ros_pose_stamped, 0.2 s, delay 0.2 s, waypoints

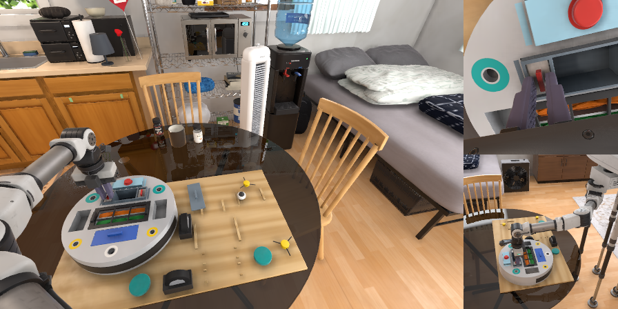R 863 175 103, 1 1 -100, -20 -98 -1, 13. Base. Camera 250 -32 656, 73 -30 -61, -37 -93 0
pose: {position: {x: 0.8634, y: 0.1746, z: 0.1032}, orientation: {x: -0.995, y: 0.098, z: -0.002, w: 0.005}}
gripper: {position: 0.0126}
base: {forward: 0.0000, left: 0.0000, turn_left: 0.000}

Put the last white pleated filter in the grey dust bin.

pose: {position: {x: 0.8635, y: 0.1746, z: 0.1136}, orientation: {x: -0.995, y: 0.098, z: -0.001, w: 0.004}}
base: {forward: -0.0004, left: 0.0001, turn_left: 0.000}
